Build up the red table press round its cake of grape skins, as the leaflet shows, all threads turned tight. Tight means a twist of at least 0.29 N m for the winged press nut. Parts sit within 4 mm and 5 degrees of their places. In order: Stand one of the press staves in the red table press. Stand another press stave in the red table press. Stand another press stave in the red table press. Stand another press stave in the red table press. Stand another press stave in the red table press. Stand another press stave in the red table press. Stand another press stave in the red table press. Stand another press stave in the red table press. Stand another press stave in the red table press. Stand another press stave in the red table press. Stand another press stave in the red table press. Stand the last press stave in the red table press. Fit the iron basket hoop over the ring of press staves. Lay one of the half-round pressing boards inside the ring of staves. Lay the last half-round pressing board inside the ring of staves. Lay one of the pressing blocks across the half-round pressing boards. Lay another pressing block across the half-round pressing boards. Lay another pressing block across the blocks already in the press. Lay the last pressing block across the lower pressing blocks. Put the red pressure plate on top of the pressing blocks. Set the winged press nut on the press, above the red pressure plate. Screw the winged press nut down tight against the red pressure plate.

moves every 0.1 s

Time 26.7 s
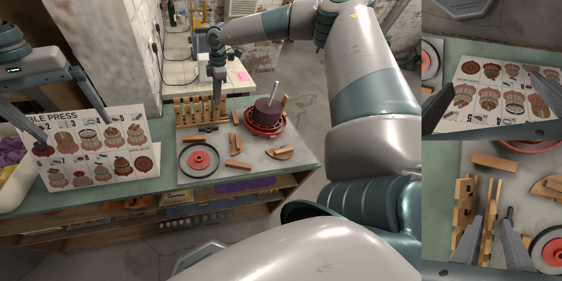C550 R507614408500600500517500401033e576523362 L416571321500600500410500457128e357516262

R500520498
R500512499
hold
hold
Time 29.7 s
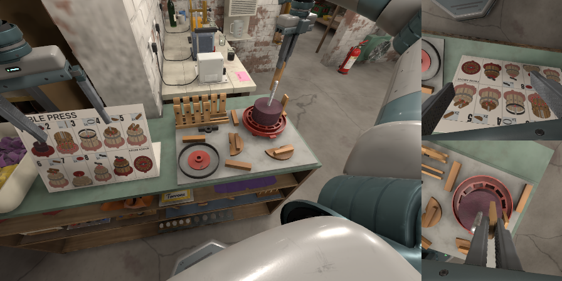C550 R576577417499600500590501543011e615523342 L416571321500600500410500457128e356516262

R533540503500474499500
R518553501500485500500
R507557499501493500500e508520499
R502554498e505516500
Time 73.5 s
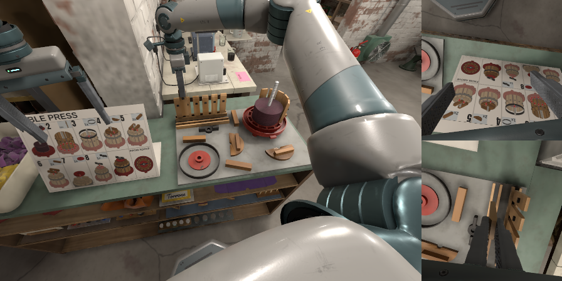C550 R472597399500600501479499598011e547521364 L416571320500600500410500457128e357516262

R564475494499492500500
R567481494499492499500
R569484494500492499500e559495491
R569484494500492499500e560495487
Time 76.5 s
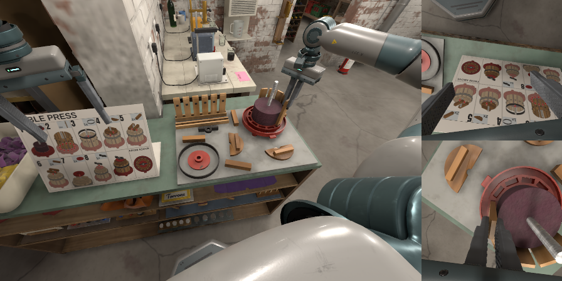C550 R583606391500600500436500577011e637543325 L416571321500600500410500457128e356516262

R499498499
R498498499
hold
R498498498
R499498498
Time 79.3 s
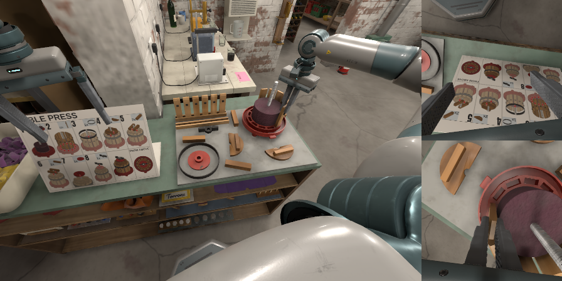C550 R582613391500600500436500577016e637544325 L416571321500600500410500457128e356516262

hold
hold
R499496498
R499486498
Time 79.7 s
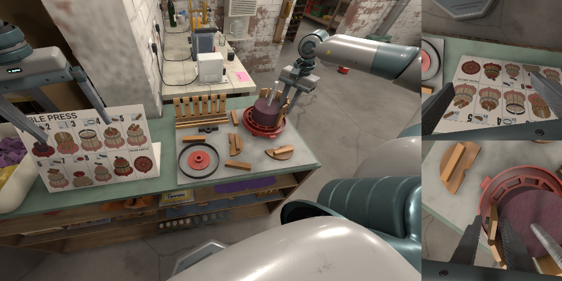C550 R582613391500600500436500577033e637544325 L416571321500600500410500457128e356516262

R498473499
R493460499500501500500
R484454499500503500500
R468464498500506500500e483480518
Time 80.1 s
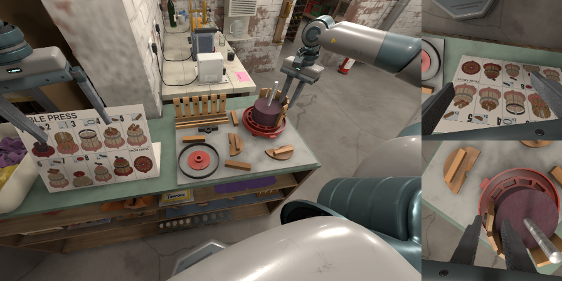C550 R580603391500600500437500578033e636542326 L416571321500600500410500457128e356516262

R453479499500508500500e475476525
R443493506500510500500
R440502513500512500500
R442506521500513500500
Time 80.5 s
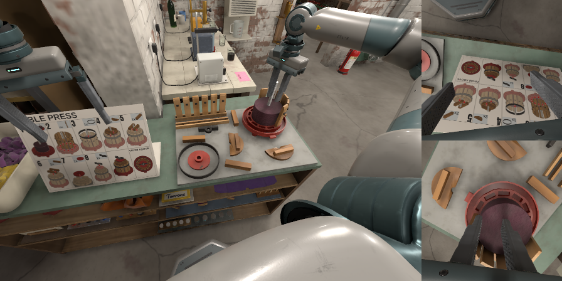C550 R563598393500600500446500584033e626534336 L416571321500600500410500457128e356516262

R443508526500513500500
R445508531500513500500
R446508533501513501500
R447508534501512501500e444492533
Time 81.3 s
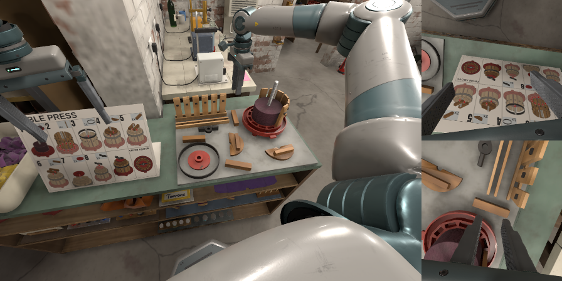C550 R528604416500600499473501596033e590527358 L416571321500600500410500457128e357516262

R461509528501510500500
R472510520501507500500
R482509512501505501500
R491505506
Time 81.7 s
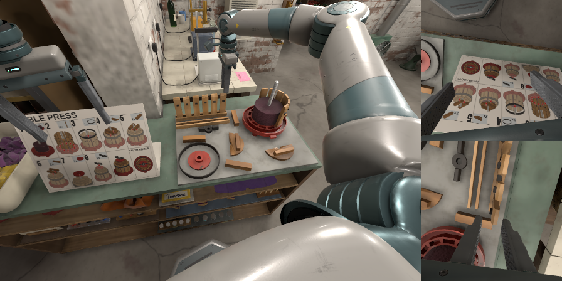C550 R517608424500600499483501598033e576530363 L416571320500600500410500457128e357516261

hold
R500500500501500500500
R500499499
hold
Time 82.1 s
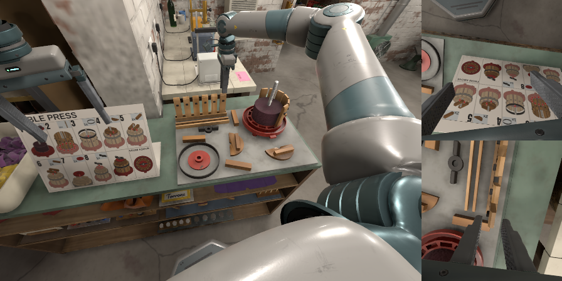C550 R516609425500600500483500599033e575530363 L416571320500600500410500457128e356516262

hold
R500504499
R500510499
R500519498
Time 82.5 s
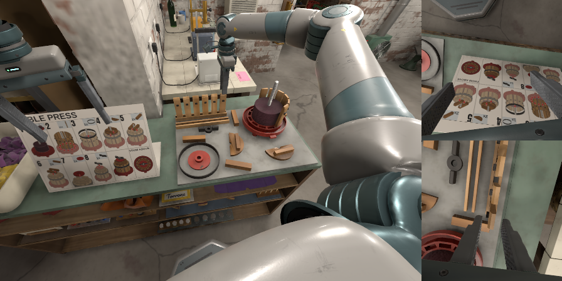C550 R516611425500600500483500599033e575531364 L416571321500600500410500457128e357516262

R500525499501501500500
R501525499
R501520499
R500511498
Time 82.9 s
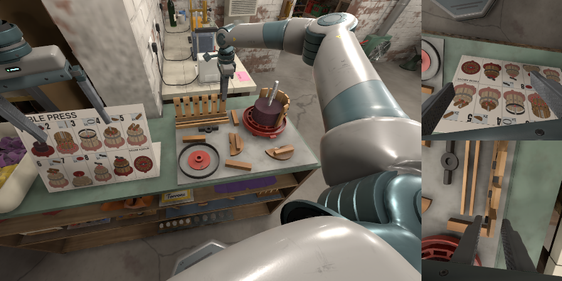C550 R516619425500600500484500599033e575535364 L416571320500600500410500457128e357516261

R500505498
hold
R500499499500500500467
hold
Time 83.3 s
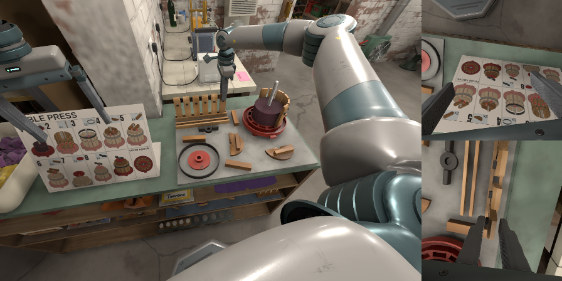C550 R516620425500600500484500599012e575536364 L416571320500600500410500457128e357516262

hold
hold
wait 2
R500493498e495496501
R500485498e496492500
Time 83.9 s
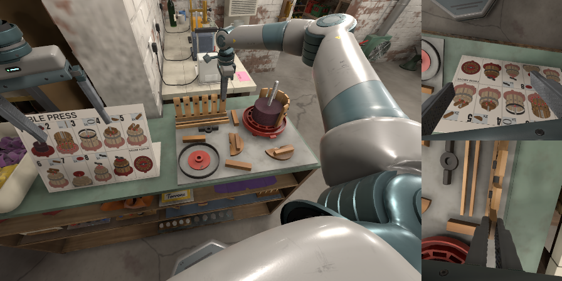C550 R516619425500600500484500599011e575536364 L416571320500600500410500457128e357516261

R501470498e498485498
R504457496
R511446491
R520443485
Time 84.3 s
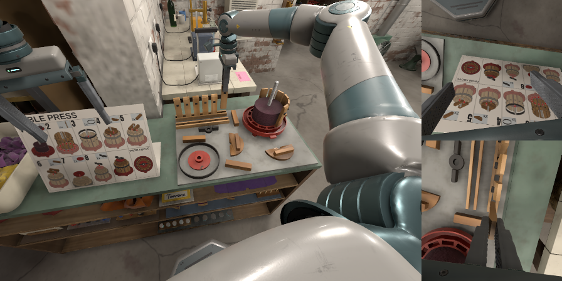C550 R518605423500600501484499599011e577529363 L416571320500600500410500457128e357516261

R531448478
R540455472
R547464468
R550470466e550491475
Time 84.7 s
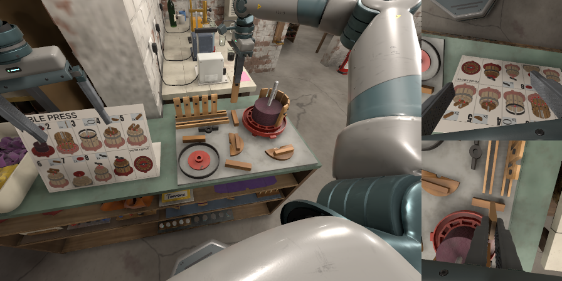C550 R531591415500600501484499599011e592523356 L416571321500600500410500457128e356516262

R552474464e550496474
R553475463e549499472
R553475463e548503471
R553476463e546506470
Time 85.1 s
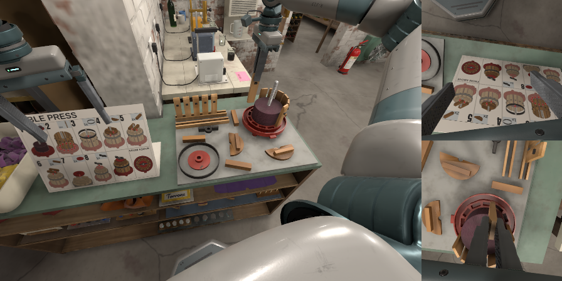C550 R549582403500600501484499599011e610522346 L416571321500600500410500457128e356516262

R553477463e544509469
R553481463499499500500
R550496465
R545515468
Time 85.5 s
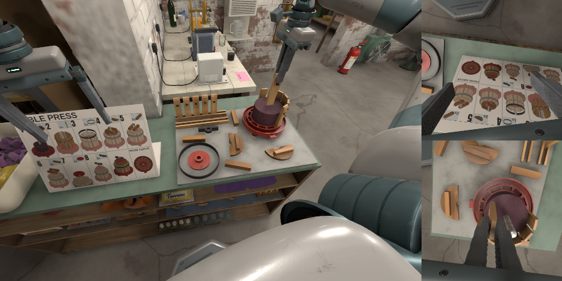C550 R566578391499600501483499599011e626527335 L416571321500600500410500457128e356516262

R533537477499500499500
R520552486
R508557493
R502555496
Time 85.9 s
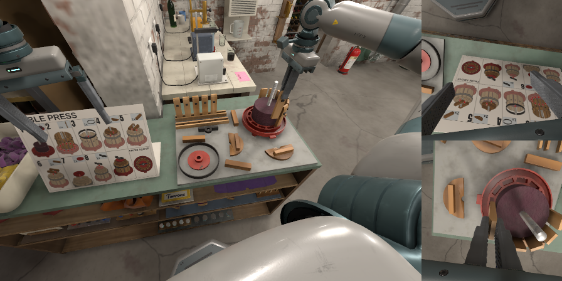C550 R573595387500600500484500599011e633537328 L416571321500600500410500457128e356516262

R500543497e503509498
R500530498
R500515498
hold
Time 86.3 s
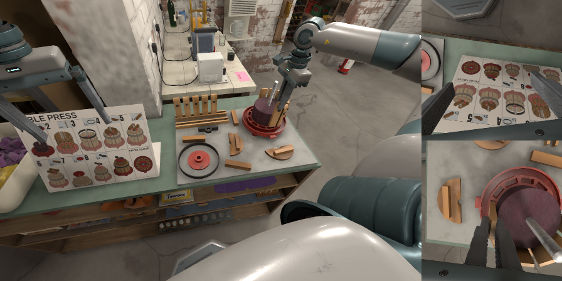C550 R573605387500600500484500599011e634539328 L416571321500600500410500457128e356516262

hold
R499499499
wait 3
R499499499
R499501500
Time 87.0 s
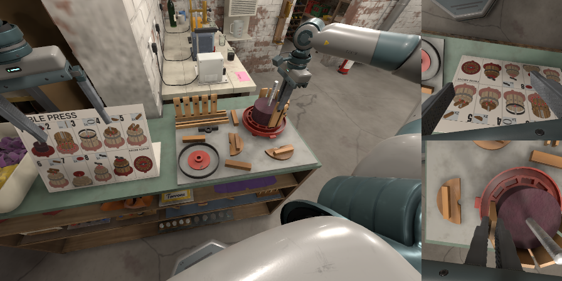C550 R573606387500600500484500599011e634539328 L416571321500600500410500457128e356516262

R499503500
R499505499
R500505499
R500506498
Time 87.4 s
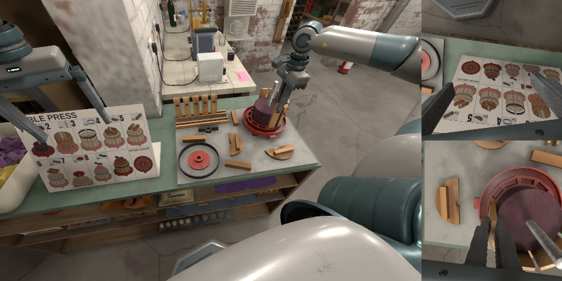C550 R573607387500600500484500599011e634540328 L416571321500600500410500457128e356516262

R500506498
R499506498
R499506499
R499506499
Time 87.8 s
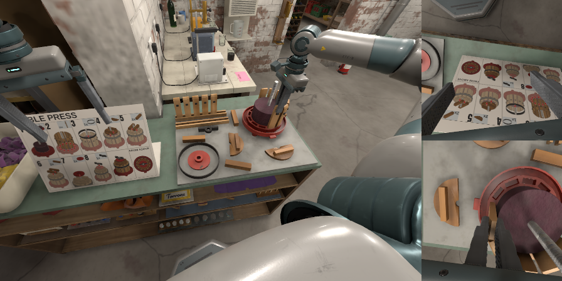C550 R573610387500600500484500599011e634540328 L416571321500600500410500457128e356516262

R500506499
R500506499
R500506499
R500505499
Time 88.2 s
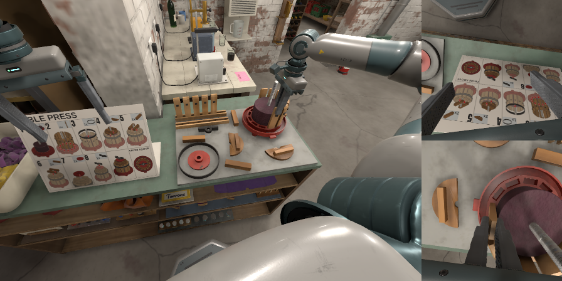C550 R573613387500600500484500599011e634541328 L416571321500600500410500457128e356516262

hold
hold
hold
R499500499500500500522
hold
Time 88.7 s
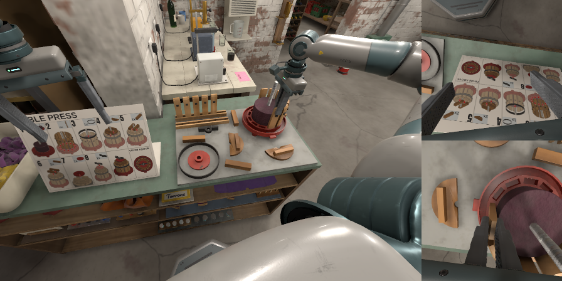C550 R573613387500600500484500599016e634541328 L416571321500600500410500457128e356516262

hold
hold
R500491498
R500479498
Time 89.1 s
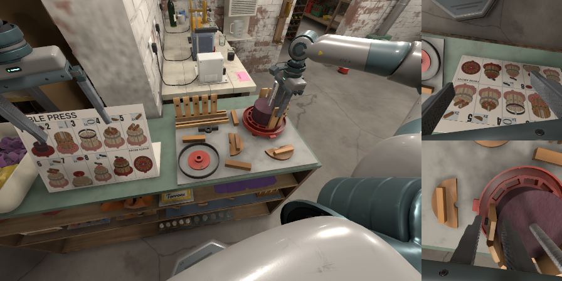C550 R573613387500600500484500599033e634541328 L416571321500600500410500457128e356516262

R497465500
R493453502
R481453508e484478515
R466463516e471471526
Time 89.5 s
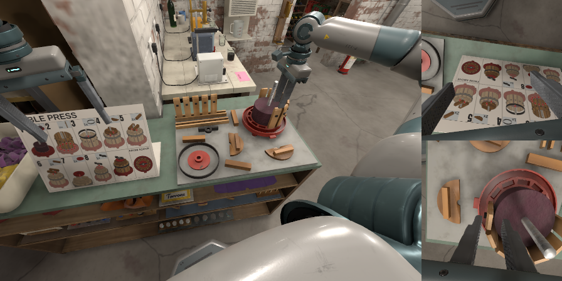C550 R570600388500600500484500599033e632537330 L416571321500600500410500457128e356516262

R453479522e461471534
R446494526e453473538
R443504528
R442509528
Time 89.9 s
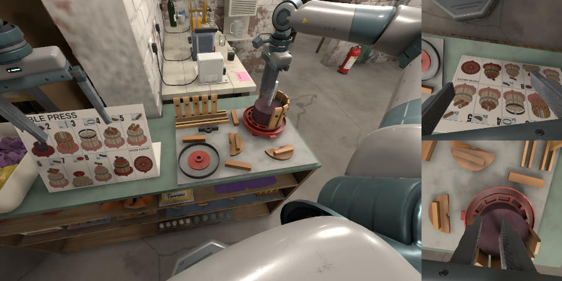C550 R554596397500600499484501599033e619528341 L416571321500600500410500457128e356516262

R442510528
R441511528
R441511529
R441511529e439498529
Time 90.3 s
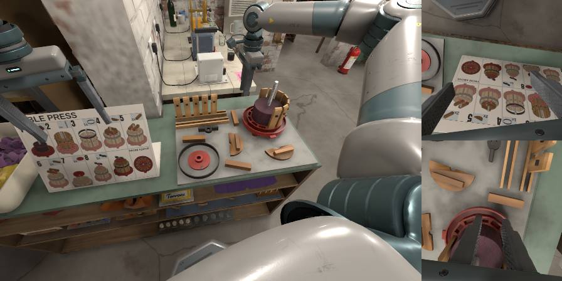C550 R535600407501600499484501599033e600525353 L416571321500600500410500457128e356516262

R441511528e436500527
R442511528e435503524
R445512527
R451512524
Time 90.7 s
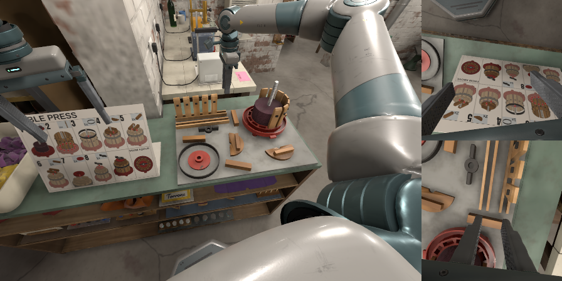C550 R516604417501600499484501599033e579526361 L416571321500600500410500457128e357516262

R461512518
R474511512
R486509507
R494504503
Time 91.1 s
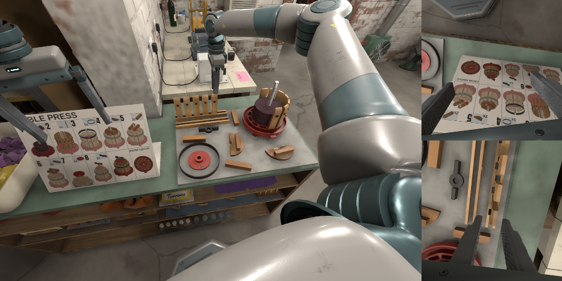C550 R505608422500600499484501599033e567529365 L416571320500600500410500457128e357516261

hold
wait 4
R501499499
hold
hold
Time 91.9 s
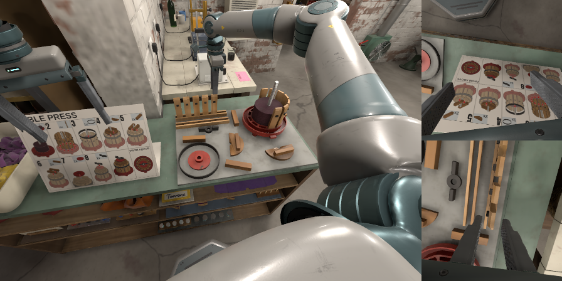C550 R505609423500600500484500599033e567529365 L416571320500600500410500457128e357516262

hold
R501504499
R501510498
R500520498
R500526498
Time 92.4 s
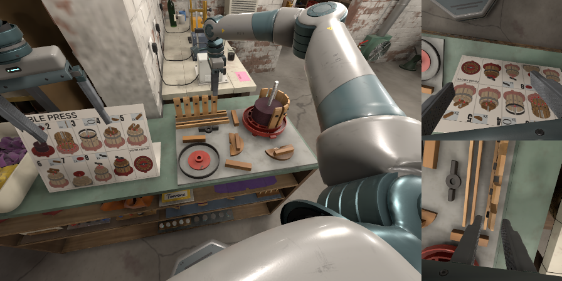C550 R505612423500600500484500599033e567531365 L416571321500600500410500457128e357516262

R500526499501501500500
R500520499
R500511499
hold
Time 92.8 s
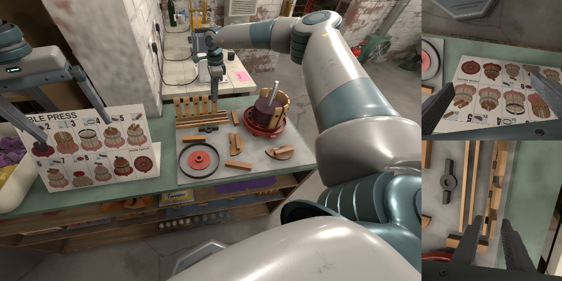C550 R505620423500600500484500599033e567535366 L416571320500600500410500457128e357516261

hold
R500499499500500500467
hold
hold
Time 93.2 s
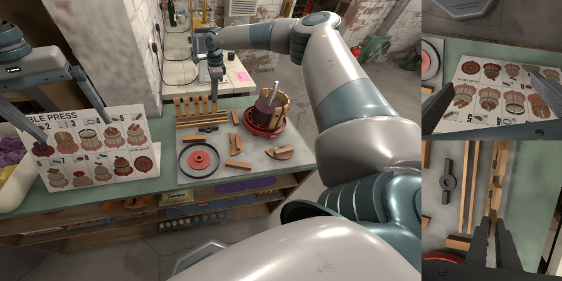C550 R505620423500600500484500599011e567535366 L416571320500600500410500457128e357516262

hold
R500499498
hold
hold
hold
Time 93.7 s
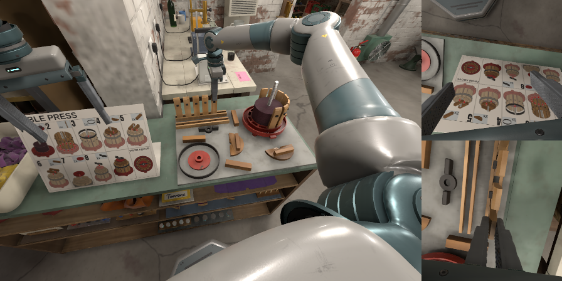C550 R505620423500600500484500599011e567535366 L416571320500600500410500457128e357516262

R500493499
R501486499
R502472497
R504460494500501500500e503480496
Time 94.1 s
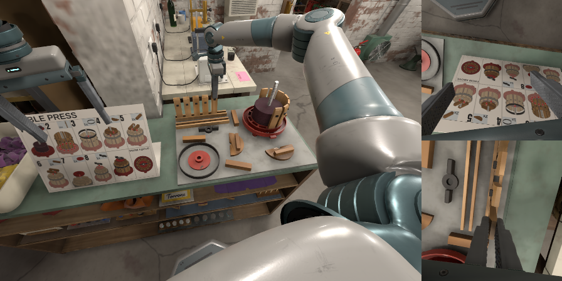C550 R505615422500600500484500599011e567533365 L416571320500600500410500457128e357516261

R511452486500503500500e513474493
R520451477499506500500e525472489
R530462467499509500500
R538475460499511500500
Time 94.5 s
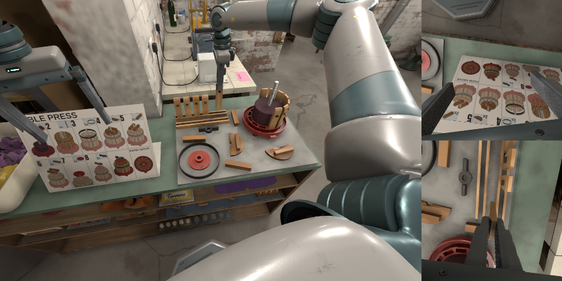C550 R512600415500600500492500600011e576524362 L416571320500600500410500457128e357516262

R543489456499513500500
R547497456499514500500
R551502458499514500500
R554503462499514500500e556506474
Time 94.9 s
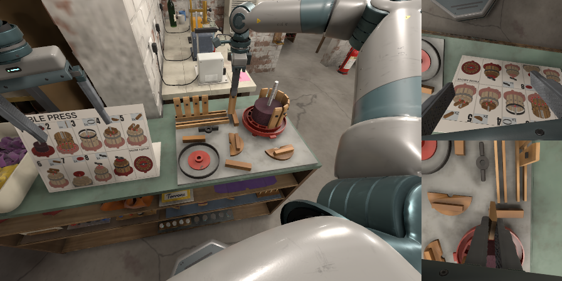C550 R528599401500600500507500600011e596523354 L416571321500600500410500457128e356516262

R557504467499514500500
R558503471499514500500
R560504476500514499500
R559504480500513499500
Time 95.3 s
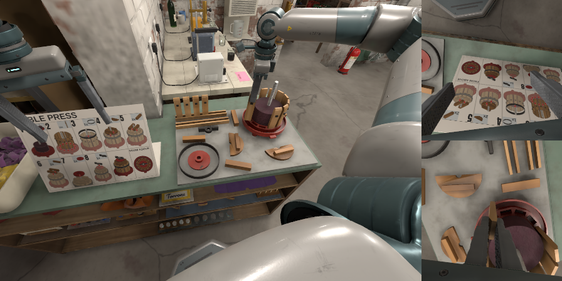C550 R547601392500600500524500597011e615527344 L416571321500600500410500457128e356516262

R554506483500512499500
R545508486499510500500
R532510490499507500500
R519510494
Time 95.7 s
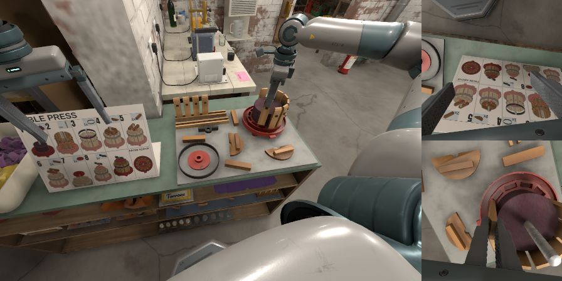C550 R561604388499600500534501594011e627534335 L416571321500600500410500457128e356516262

R509507496500502499500
hold
hold
hold
hold
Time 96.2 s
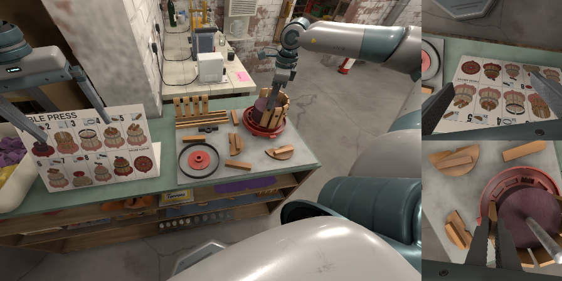C550 R563605388500600500535500594011e629535333 L416571321500600500410500457128e356516262

R500499499
R500500499
R500502499
R500503499
R499504499
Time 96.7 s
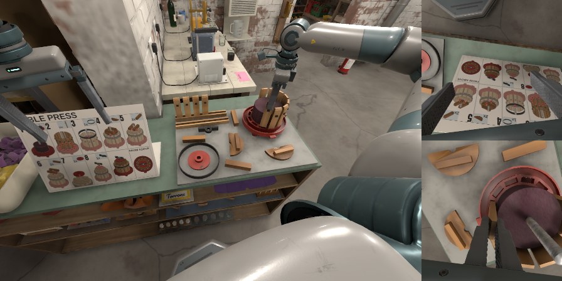C550 R563606388500600500535500594011e629536333 L416571321500600500410500457128e356516262

R499505499
R499505498
R499505498e497496502
R500505498e497496502
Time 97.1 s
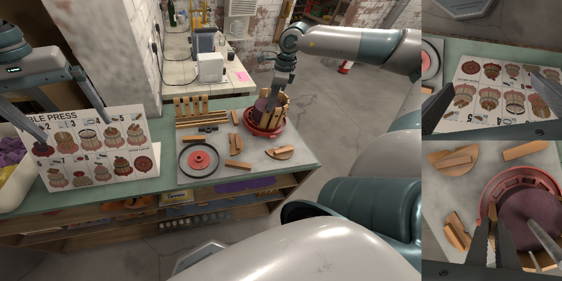C550 R563608388500600500535500594011e629536333 L416571321500600500410500457128e356516262

R500505499e498498502
R500505499
R500505499
R500505499
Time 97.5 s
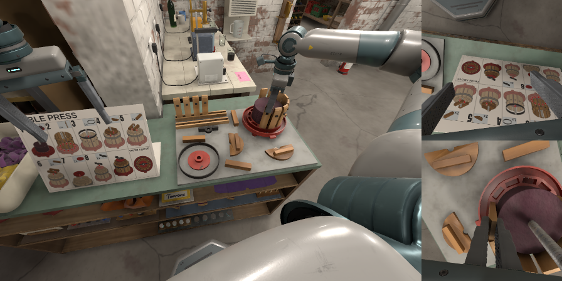C550 R563611388500600500535500594011e629536334 L416571321500600500410500457128e356516262

R500504499
R500504498
R500505498
hold
